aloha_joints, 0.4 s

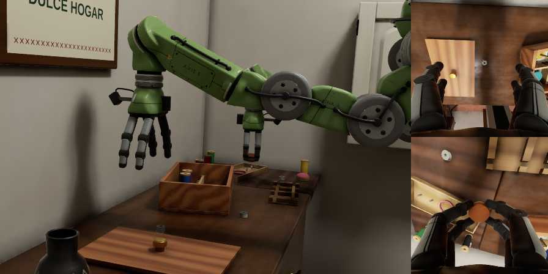R joints 12 -6 86 33 117 141 7, 529 -330 97, 3 -14 -99, -22 97 -14, 19, tips 19 -17 146, 18 18 146, -18 17 146, -18 -18 146. L joints 5 36 55 25 113 156 -162, 638 244 170, 0 0 -100, 0 -100 0, 126, tips 18 74 147, 18 -74 147, -18 -74 147, -18 74 147. Torso joints 840. Base. Camera 213 1164 359, 30 -94 -14, -95 -31 5
[0.085, 0.623, 0.961, 0.438, 1.974, 2.722, -2.823, 1.00, 0.018, 0.074, 0.147, 0.018, -0.074, 0.147, -0.018, -0.074, 0.147, -0.018, 0.074, 0.147, 0.217, -0.106, 1.502, 0.582, 2.042, 2.467, 0.125, 0.15, 0.019, -0.017, 0.146, 0.018, 0.018, 0.146, -0.018, 0.017, 0.146, -0.018, -0.018, 0.146, 0.840, 0.000, 0.000, 0.000]

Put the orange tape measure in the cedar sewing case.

[0.085, 0.623, 0.963, 0.437, 1.974, 2.722, -2.824, 1.00, 0.018, 0.074, 0.147, 0.018, -0.074, 0.147, -0.018, -0.074, 0.147, -0.018, 0.074, 0.147, -0.028, 0.026, 1.435, 0.523, 1.929, 2.509, 0.308, 0.03, 0.018, -0.013, 0.145, 0.018, 0.012, 0.144, -0.018, 0.009, 0.143, -0.018, -0.012, 0.144, 0.840, 0.000, 0.000, 0.000]
